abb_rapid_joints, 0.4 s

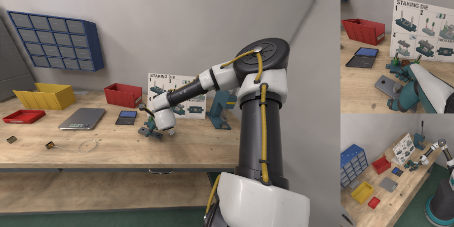R joints -13 133 117 -120 41 -40, 491 -374 43, 41 22 -89, 48 -88 0, 63, tips 15 8 124, 22 85 125, 4 86 125, -13 86 122, -28 88 109. Torso joints 239. Base. Head -48 27. Camera 120 -72 456, 54 -66 -53, -73 -67 10
MoveAbsJ [-13.0,133.2,117.1,-120.5,41.0,-40.3], vmax, fine, tool0;
g_MoveTo 62.6;
Set_thumb [15.3,7.7,123.9];
Set_index [21.5,85.0,125.3];
Set_middle [3.6,85.7,125.0];
Set_ring [-12.7,86.1,121.8];
Set_little [-27.5,87.7,108.9];
Set_torso [238.7];
Set_base [0.0,0.0,0.0];
Set_head [-47.6,26.8];

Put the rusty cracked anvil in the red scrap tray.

MoveAbsJ [-6.5,130.6,116.1,-112.6,43.5,-51.1], vmax, fine, tool0;
Set_thumb [15.4,7.3,124.0];
Set_index [21.5,84.5,125.5];
Set_middle [3.6,85.5,124.9];
Set_ring [-12.6,86.0,121.8];
Set_little [-27.0,87.1,109.2];
Set_base [0.0,-0.1,0.0];
Set_head [-47.5,26.9];
